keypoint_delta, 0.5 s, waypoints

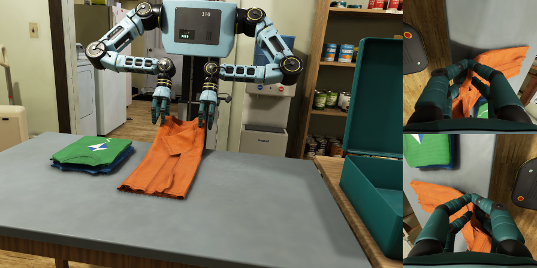R -148 314 1139, -7 88 -46, 13 47 87, 0, tips 19 -2 131, 19 7 132, -19 16 131, -19 -1 131. L 35 314 1115, -7 88 -47, -12 -47 -87, 0, tips 19 1 131, 19 -7 132, -19 -8 133, -19 8 132. Base. Camera 413, 2 30 95, 100 -6 0

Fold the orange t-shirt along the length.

R496461476507521542507514545t500528479i500457462m500458470r500539464 L497460478506521537508516549t500471478i500543462m500545462r500457463 B500500500
